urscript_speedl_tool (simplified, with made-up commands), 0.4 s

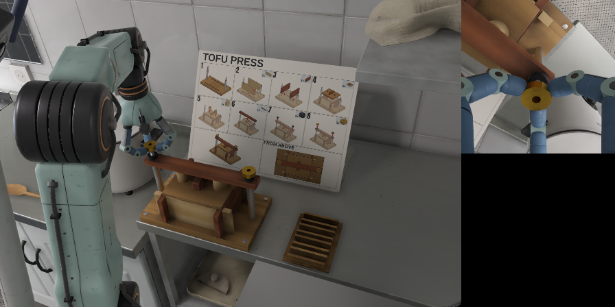R -236 607 790, 2 100 -1, -97 3 22, 24, tips 0 -22 132, 16 10 131, -16 9 131. Base. Camera 774, -5 63 78, 100 9 0

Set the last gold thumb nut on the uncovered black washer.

speedl(in_tool([0.000, 0.002, 0.020, 0.00, 0.00, 0.00]), a=5)
rq_move(239)
set_thumb([0.000, 0.000, 0.000])
set_index([0.000, 0.000, 0.000])
set_middle([0.000, 0.000, 0.000])
set_base([0.000, 0.000, 0.000])
